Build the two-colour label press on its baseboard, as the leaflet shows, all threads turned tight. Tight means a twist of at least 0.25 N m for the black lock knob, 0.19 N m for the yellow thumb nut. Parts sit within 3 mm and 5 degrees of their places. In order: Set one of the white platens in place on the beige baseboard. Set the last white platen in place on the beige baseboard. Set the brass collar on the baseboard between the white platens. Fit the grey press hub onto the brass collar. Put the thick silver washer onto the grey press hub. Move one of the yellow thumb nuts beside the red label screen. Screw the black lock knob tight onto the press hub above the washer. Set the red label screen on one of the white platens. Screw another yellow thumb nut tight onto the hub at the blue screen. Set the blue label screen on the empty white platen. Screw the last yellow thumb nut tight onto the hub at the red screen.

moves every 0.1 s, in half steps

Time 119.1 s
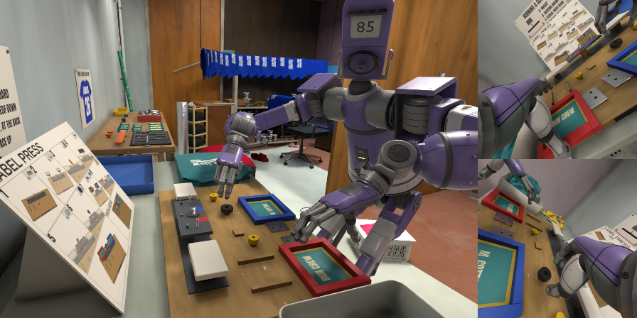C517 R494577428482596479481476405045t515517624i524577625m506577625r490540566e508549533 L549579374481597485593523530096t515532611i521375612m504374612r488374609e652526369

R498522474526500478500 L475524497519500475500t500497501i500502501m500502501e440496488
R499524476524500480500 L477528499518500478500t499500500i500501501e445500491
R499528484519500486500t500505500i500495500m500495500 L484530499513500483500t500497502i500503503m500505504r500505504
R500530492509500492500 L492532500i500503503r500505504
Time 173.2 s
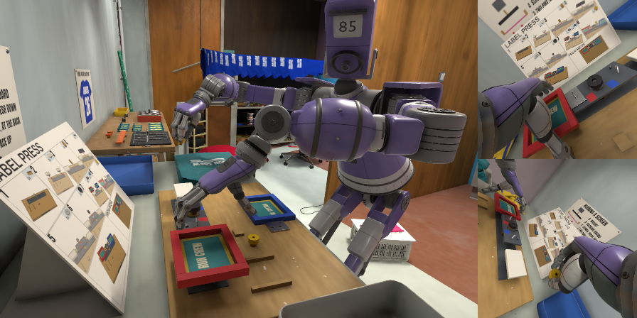C517 R456546463470594483459471414017t516529624i524561625m506560625r490543556e501514564 L491569374500600499595500530096t515530613i522377613m504376614r487376610e591521373

L561514591e538498486
L561516591502500500500e528506490
L563516593e521506493
L563514593e517502494
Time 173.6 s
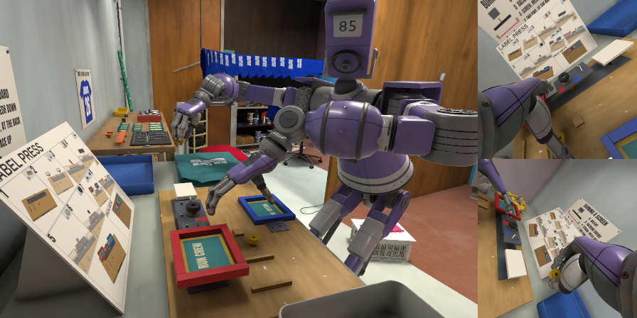C517 R456546463470594483459471414017t515529624i524561625m506560625r490543556e501513564 L506572396499600499595501530096t515529613i522377613m504376614r487376610e598521370

L563514593
L561514593502498500500
L559514592
L555512584
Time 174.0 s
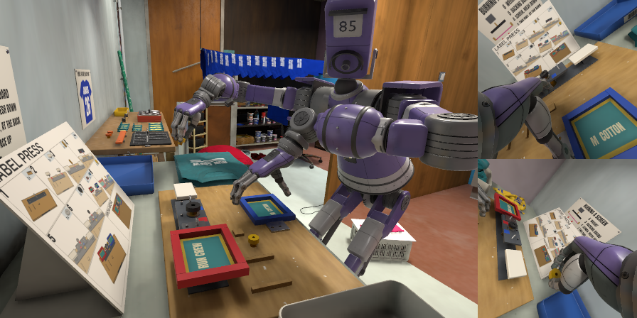C517 R456546463470594483459471414017t515529624i524561625m506560625r490543556e501514564 L519575416499600500595501531096t515529613i522377613m504376614r487376610e598524370

L543510566e479506507
L531508547
L518504525
hold
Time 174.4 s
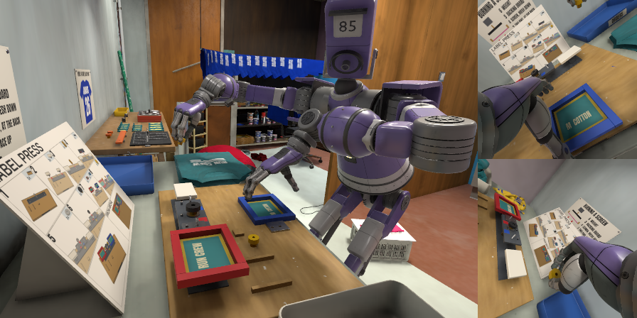C517 R456546463470594483459471414017t515529624i524561625m506560625r490543556e501514564 L526576426499600500595501531096t515529613i522377613m504376614r487376610e594525372

hold
hold
L491518506
L484536512
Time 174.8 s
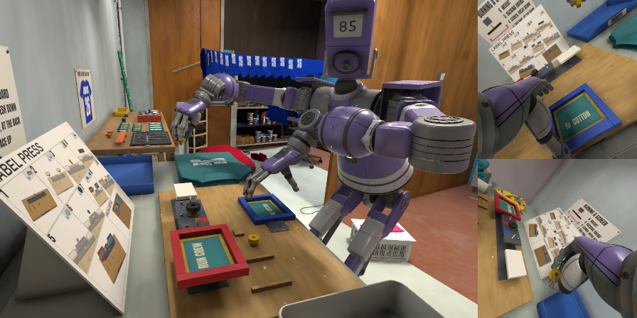C517 R456546463470594483459471414017t515529624i524561625m506560625r490543556e501514564 L525577427499600500595501531096t515530613i522377613m504376614r487376610e593526372

L483544514
Rt499520494 L488542509500500498500t500497501i499503502m500503502r500502502
L493538506t500495503i499505504m500506504r500505504
L497532503i500505504e497512503
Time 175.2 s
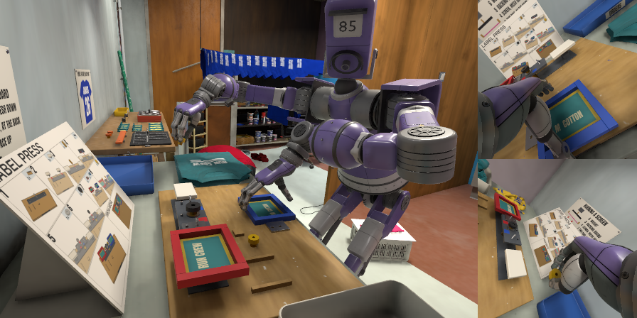C517 R456546463470594483459471414017t515529624i524561625m506560625r490543556e501514564 L523585429501600500595499531096t515528613i521378614m504378615r487377611e590531374

L500520500t500498501i500505504m500505504r500505504
L500506500t500499500i500506504m500505503r500505504
Lt500499500i500507504m500505503r500505503
Lt500497502i500507504m500505503r500506504
